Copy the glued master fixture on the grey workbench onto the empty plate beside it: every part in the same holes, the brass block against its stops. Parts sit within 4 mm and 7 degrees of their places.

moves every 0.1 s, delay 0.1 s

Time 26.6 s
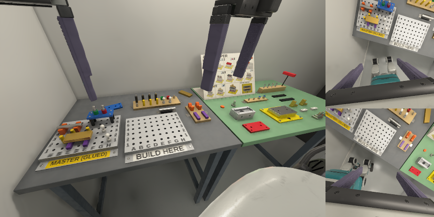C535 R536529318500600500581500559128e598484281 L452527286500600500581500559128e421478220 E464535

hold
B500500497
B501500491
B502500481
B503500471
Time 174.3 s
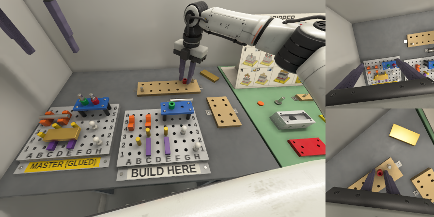C552 R526595368501600500576500435033e576529312 L416544340500600500600500507122e403495268 E488551

R500501500
R500500500500500500467
hold
hold
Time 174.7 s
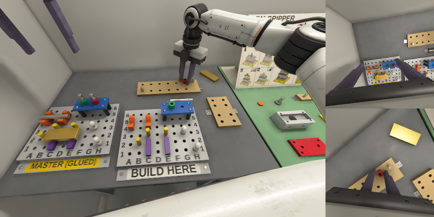C552 R526596368501600500576500435033e576530312 L416544340500600500600500507122e403495268 E488551

hold
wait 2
R500499500
R500495500
R500488500
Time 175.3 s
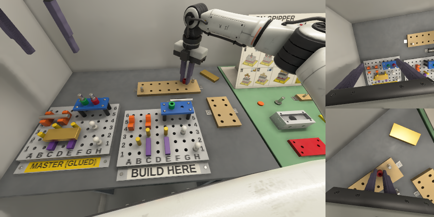C552 R526596368501600500576500435021e576530312 L416544340500600500600500507122e403495268 E488551

R499478495500502500500
R497470488500503500500
R495468476500504500500
R494471464500506500500
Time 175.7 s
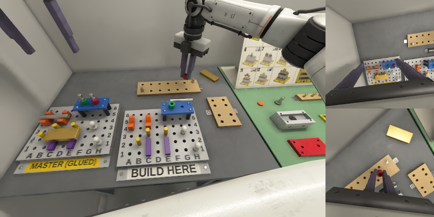C552 R525585365500600501574500433021e577526312 L416544340500600500600500507122e403495268 E488551

R493477457499506500500
R491482454498506500500
R490486452499506500500e514491493
R491489451499506500500e513491493
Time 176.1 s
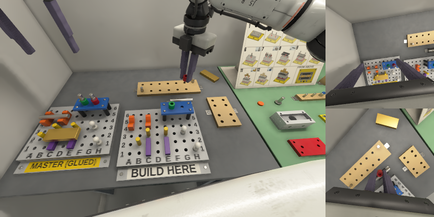C552 R521575346500600501567500426021e585521309 L416544340500600500600500507122e403495268 E488551

R491493452498506500500e509493495
R491496454498506500500
R492500460499505500500
R494503467499504500500
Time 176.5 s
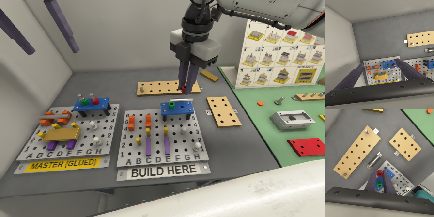C552 R518573325501600501561500420021e589517306 L416544340500600500600500507122e403495268 E488551

R496507477499504501500
R497511486499503501500
R498511493499502500500
R499508498
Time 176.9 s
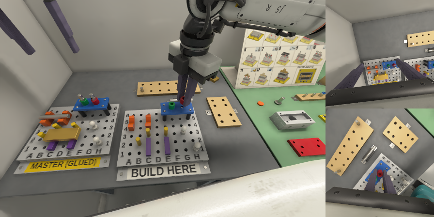C552 R516576317500600500556500417021e590518306 L416544340500600500600500507122e403495268 E488551

R500504500
hold
R500500500
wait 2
R500502500
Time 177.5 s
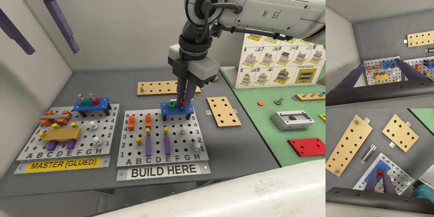C552 R516578316500600500556500417021e590519306 L416544340500600500600500507122e403495268 E488551

R500504500
R500505500
R500505500
R500505500
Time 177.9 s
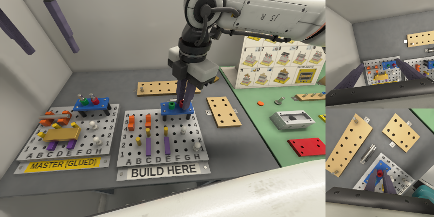C552 R516579316500600500556500417021e590520306 L416544340500600500600500507122e403495268 E488551

R500505500
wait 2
R500501500500500500510
R500501500500500500508
hold
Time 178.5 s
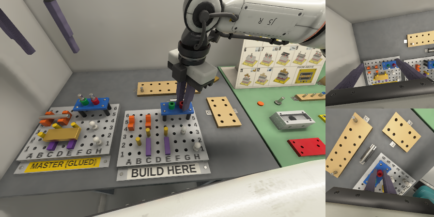C552 R516581316500600500556500417021e590521307 L416544340500600500600500507122e403495268 E488551

hold
hold
hold
R500498500
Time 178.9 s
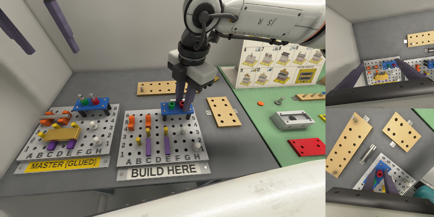C552 R516581316500600500556500417029e590521307 L416544340500600500600500507122e403495268 E488551

R500493500
R500486501
R498475502
R493467505500500500497
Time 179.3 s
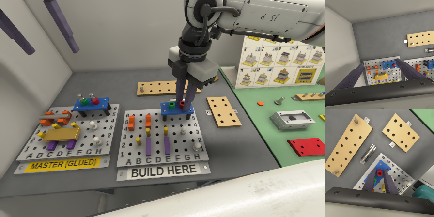C552 R516578316500600500556500417029e590519306 L416544340500600500600500507122e403495268 E488551

R483469514e480482503
R474478523
R466492530
R461504534
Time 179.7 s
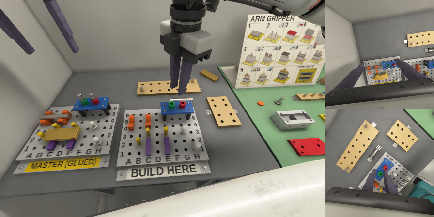C552 R509565322500600499556499417026e581512308 L416543340500600500600500507122e403495268 E488551

R460513535
R461519535
R462524534
R464526532
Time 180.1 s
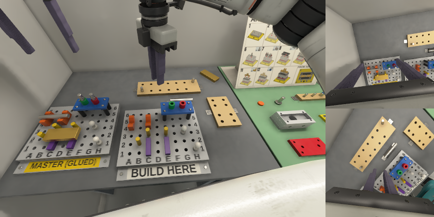C552 R492569337501600499556498417026e561514312 L416543340500600500600500507122e403495268 E488551

R468526528
R473526524
R481525518
R487522512
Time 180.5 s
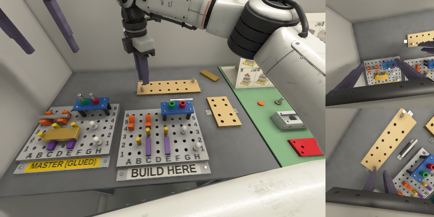C552 R478580349501600499556498417026e541520311 L416543340500600500600500507122e403495268 E488551

R494516507
R498510503
R500506501
hold
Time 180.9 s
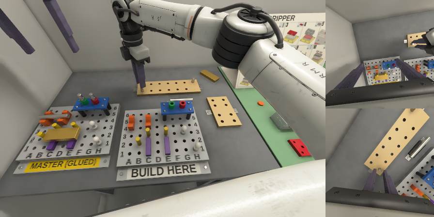C552 R474587353500600500556499417026e536524311 L416543340500600500600500507122e403495268 E488551

hold
hold
R500504500
R500510500
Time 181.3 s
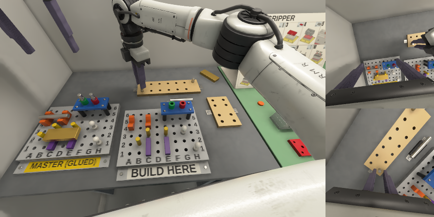C552 R474588353500600500556500417026e537525311 L416543340500600500600500507122e403495268 E488551

R500515500
R500517500
R500514500
R500508500
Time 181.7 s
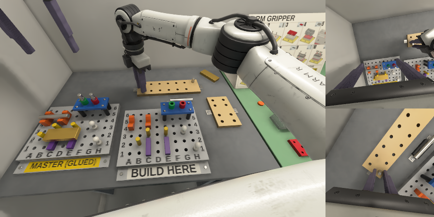C552 R475595352500600500556500417026e537528311 L416543340500600500600500507122e403495268 E488551

R500504500
hold
R500500500
R500500500500500500474
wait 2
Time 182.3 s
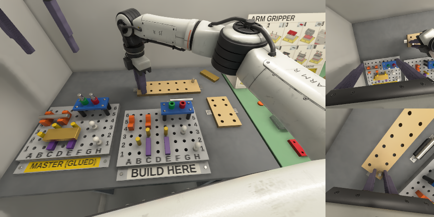C552 R475596353500600500556500417026e537529311 L416543340500600500600500507122e403495268 E488551

hold
hold
hold
R500499500
R500494500
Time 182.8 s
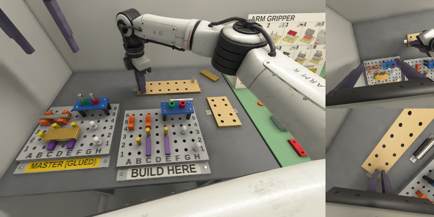C552 R475596353500600500556500417013e537529311 L416543340500600500600500507122e403495268 E488551

R500487500
R501479499
R503472496
R510469488
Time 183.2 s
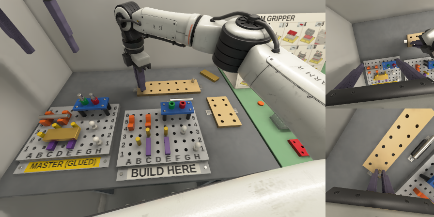C552 R475591352500600500556500417013e538526311 L416543340500600500600500507122e403495268 E488551

R518468479
R525470472
R529473467
R531476465e540485499
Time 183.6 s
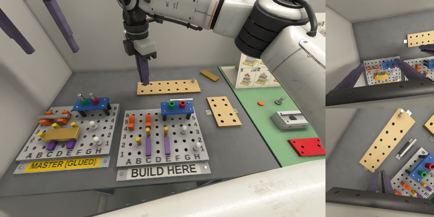C552 R482577344500600501556501417013e550519312 L416543340500600500600500507122e403495268 E488551

R531479464e539486496
R531483463
R531487464
R528493467
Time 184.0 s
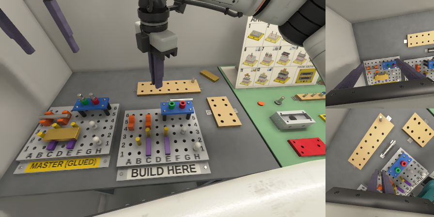C552 R495568329500600501556501417013e568513311 L416543340500600500600500507122e403495268 E488551

R524500472
R517508481
R510514489
R504514495
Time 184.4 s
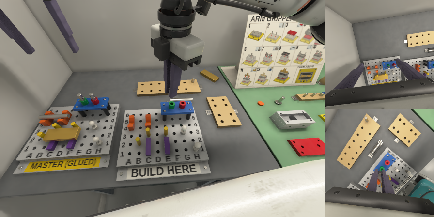C552 R505568317500600501556501417013e579513309 L416543340500600500600500507122e403495268 E488551

R501510499
hold
hold
hold
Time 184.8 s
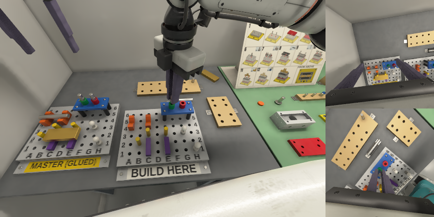C552 R507572316500600500556500417013e581515309 L416543340500600500600500507122e403495268 E488551

R500501500
R500503500
R500504500
R500504500
R500505500
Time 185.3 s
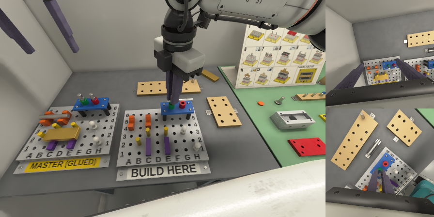C552 R507573316500600500556500417013e581516309 L416543340500600500600500507122e403495268 E488551

R500505500
R500505500
R500504500
R500503500
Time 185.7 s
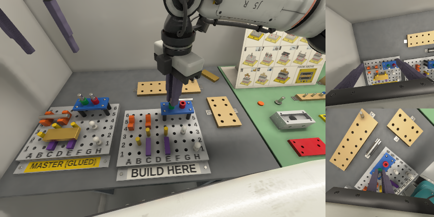C552 R507575316500600500556500417013e581517309 L416543340500600500600500507122e403495268 E488551

hold
hold
hold
R499500500500500500510
R499500500500500500508
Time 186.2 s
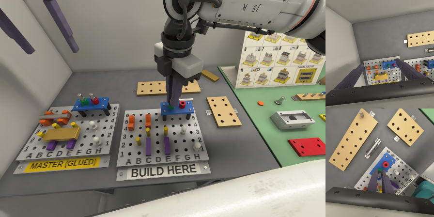C552 R507576316500600500556500417013e581517309 L416543340500600500600500507122e403495268 E488551

R500500500
hold
hold
hold
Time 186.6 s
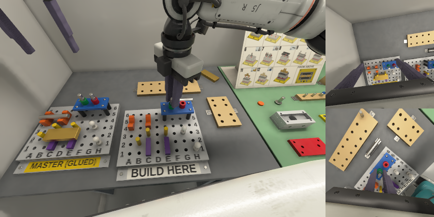C552 R507576316500600500556500417021e581517309 L416543340500600500600500507122e403495268 E488551

R500497500
R500492500
R500483501500500500504
R501475502500501500500
R505475509500502500500e502487496
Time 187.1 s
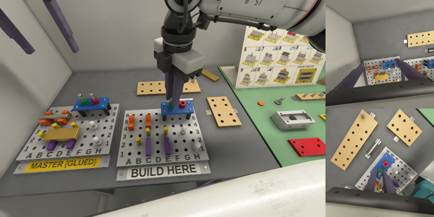C552 R507572316500600500556500417021e580516309 L416543340500600500600500507122e403495268 E488551

R512481521500504500500e507490495
R518491532500505500500
R523501540500505500500
R525508544500505500500
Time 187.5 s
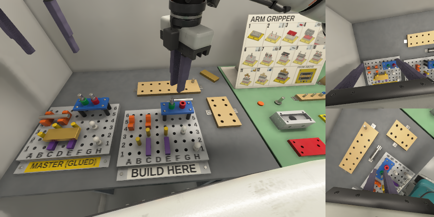C552 R511564324500600500552500414025e583512307 L416543340500600500600500507122e403495268 E488551

R525513544500505500500
R524516544501506500500
R524518543501506499500
R523520542501505499500
